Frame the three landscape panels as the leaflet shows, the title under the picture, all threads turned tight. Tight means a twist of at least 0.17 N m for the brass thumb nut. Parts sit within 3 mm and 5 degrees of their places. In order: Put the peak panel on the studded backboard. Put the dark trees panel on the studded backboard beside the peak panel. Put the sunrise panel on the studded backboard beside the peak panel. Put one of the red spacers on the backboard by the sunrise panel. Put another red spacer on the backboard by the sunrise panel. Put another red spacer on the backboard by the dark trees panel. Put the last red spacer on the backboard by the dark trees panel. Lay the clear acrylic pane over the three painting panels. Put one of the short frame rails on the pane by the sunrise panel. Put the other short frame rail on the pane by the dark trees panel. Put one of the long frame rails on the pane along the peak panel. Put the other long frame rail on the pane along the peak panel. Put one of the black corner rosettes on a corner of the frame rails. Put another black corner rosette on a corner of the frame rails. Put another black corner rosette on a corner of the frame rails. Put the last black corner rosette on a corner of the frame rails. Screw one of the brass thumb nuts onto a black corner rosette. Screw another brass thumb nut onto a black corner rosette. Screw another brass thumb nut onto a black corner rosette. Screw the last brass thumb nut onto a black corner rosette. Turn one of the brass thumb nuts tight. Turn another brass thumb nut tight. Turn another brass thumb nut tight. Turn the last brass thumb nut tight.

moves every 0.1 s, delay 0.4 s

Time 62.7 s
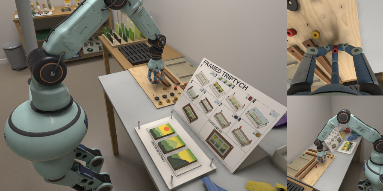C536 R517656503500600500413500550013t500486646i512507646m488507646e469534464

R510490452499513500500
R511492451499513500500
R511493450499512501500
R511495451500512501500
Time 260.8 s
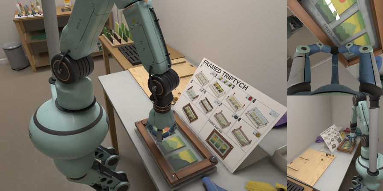C536 R515643375500600500577500436021t500480632i515509632m485508632e478508407

R513502466
R510502479
R505502489
hold
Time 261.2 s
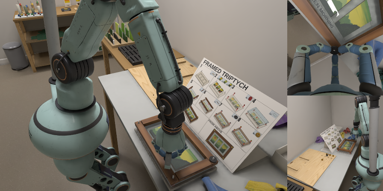C536 R521644353500600500577500436021t500480632i515509632m485508632e482514395

hold
R501500500
hold
R500500500
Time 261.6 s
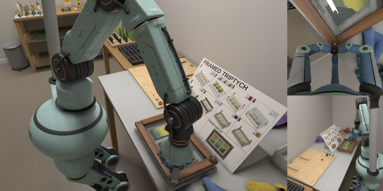C536 R524645344500600500577500436020t500480632i515508632m485508632e485519388

hold
R500505500501500500500
R500510500
R500512500
R500512501
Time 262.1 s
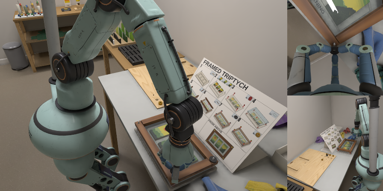C536 R525645344500600499577499436020t500480632i515508632m485508632e485519388

R500511501
R500509500
R500508500
R500508500
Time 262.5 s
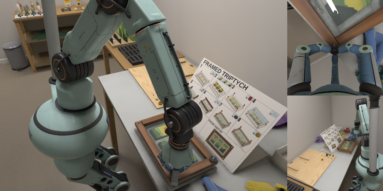C536 R525648344500600500577500436020t500480632i515508632m485508632e486521387

R500506500
R500503500
hold
hold
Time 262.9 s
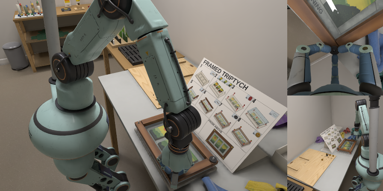C536 R525652344500600500577500436021t500480632i516508632m485508633e488523385

Rt500503498i496498498m503497497
Rt500501499i499499499m501499499
Rt500499500i501501500m499501500
Rt500497500i503502500m497502500
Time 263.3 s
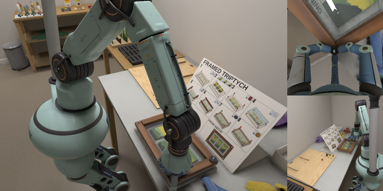C536 R525654344500600500577500436021t500480632i516508632m485508633e489524385

Rt500494500i505503500m495503500
Ri506504500m493504500
hold
Rm497503500
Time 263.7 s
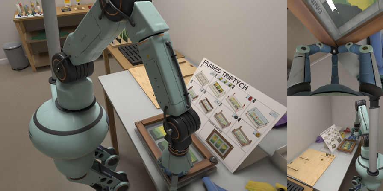C536 R525654344500600500577500436021t500480632i516508632m484508632e489524385

hold
Ri500501500m500501500
R500499500
R500495500
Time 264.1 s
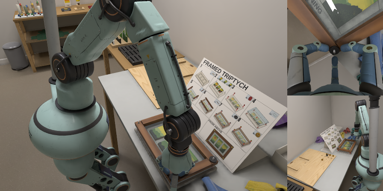C536 R525654344500600500577500436035t500474632i522512632m478512632e489524385

R500490500
R500489500
R500491500
R500495500
hold
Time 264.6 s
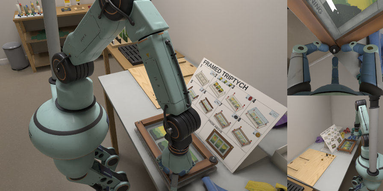C536 R525653344500600500577500436036t500474632i522513632m477513632e488523385

R500500500
hold
B499500500
B491498500
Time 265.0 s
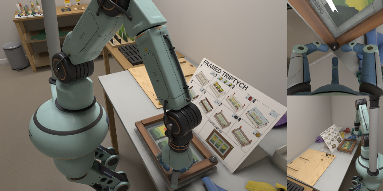C536 R525649344500600500577500436036t500474632i522513632m477513632e487521386

B477495500
B462492500
B451490500
B448489500
B451489500
B460491500
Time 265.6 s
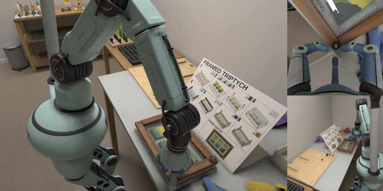C536 R522650343500600500577500436036t500474632i522513632m477513632e483521384

B473494500
B489498500
hold
hold
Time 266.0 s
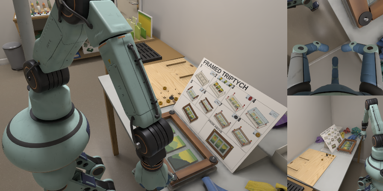C536 R503649328500600500577500436036t500474632i522513632m477513632e465521370

hold
hold
hold
hold
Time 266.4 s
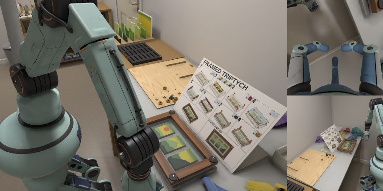C536 R497649324500600500577500436036t500474632i522513632m477513632e459521366

hold
R498493511t500499500i501501500m499500500
R496486524
R496485538500499500500
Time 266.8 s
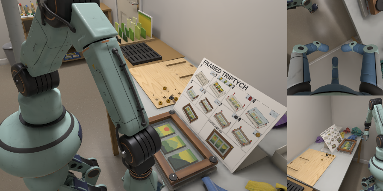C536 R498650324500600500577500436036t500474632i522513632m477513632e460521366

R497489548
R499492552
R500494553500499500500
R501496553
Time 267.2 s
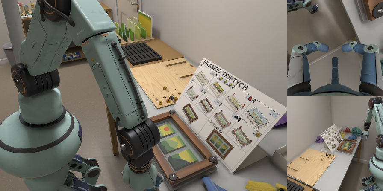C536 R497647329500600500577500436037t500473632i523513632m477513633e458518370

R503497553
R505497553501499500500
R506498553
R508499553501499500500
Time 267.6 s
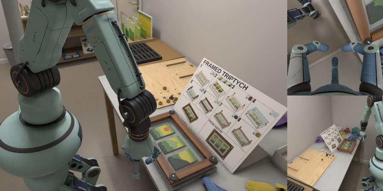C536 R496643351500600499577499437038t500473632i523514632m477513633e454511383

R509500552
R511500553501499500500
R512501552
R514502551501499500500
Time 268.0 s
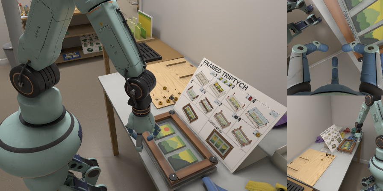C536 R498641375501600499578499438038t500473632i523514632m477513633e452508395

R515503551
R517503551501499500500
R518504551
R519505550501499500500
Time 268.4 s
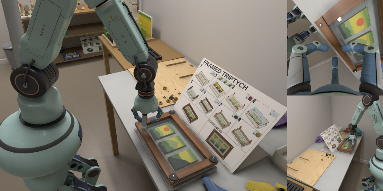C536 R502642398500600499579499439038t500473632i523514632m477513633e453508405

R520506550
R521506548
R523507548501499500500
R524509546
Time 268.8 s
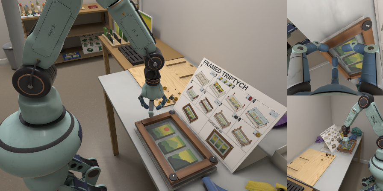C536 R509643420500600500580500440038t500473632i523514632m477513633e457512413

R525510546
R526512544500499499500
R527515542
R527518538501499500500
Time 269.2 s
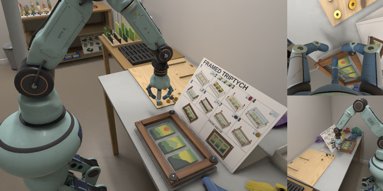C536 R519645442500600500580500441038t500473632i523514632m477513633e464519423

R525521534
R518522523
R510520512
R504512504
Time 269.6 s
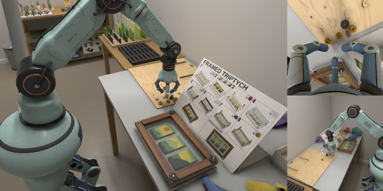C536 R530651462500600499581500442038t500473632i523514632m477513633e472531433

R501505501500499499500
hold
hold
hold
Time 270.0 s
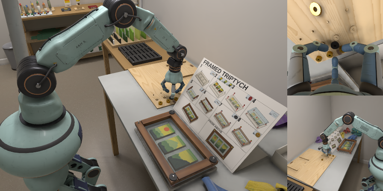C536 R538660473499600500582501442038t500473632i523514632m477513633e478545440

R500504499
R500508499501501500500
R500511499
R500512499
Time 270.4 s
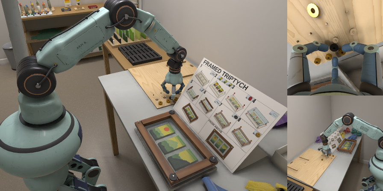C536 R538661473500600500582500443038t500473632i523514632m477513633e479545440

R500509500
R501504500
R500502500
R500501500
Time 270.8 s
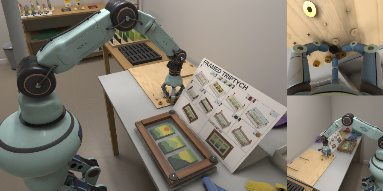C536 R538665473500600501582501442038t500473632i523514632m477513633e479547440

hold
Rm500501501
Rt500505501i496498501m504498501
hold
Ri496498500m504498500
Rt500503500i496497500m505498500
Rt500503500i496497500m504498500
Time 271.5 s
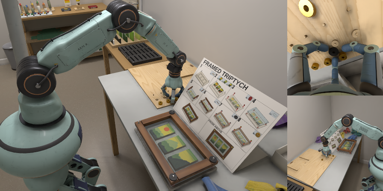C536 R539666473500600501582500442038t500473632i523514632m477513632e480549441

Rt500503500i496497500m504497500
Rt500504500i496498500m504497500
Rt500498500i498499500m499500500
Rt500501498i497499498m503498498
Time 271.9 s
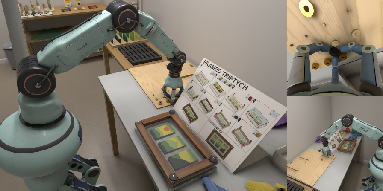C536 R539666473500600501582500442028t500478633i519511633m481511633e480549441

Rt500503498i496498497m505497497
R500500500
R500496500
R500493500m504498498
R500492500t500503498i496498498
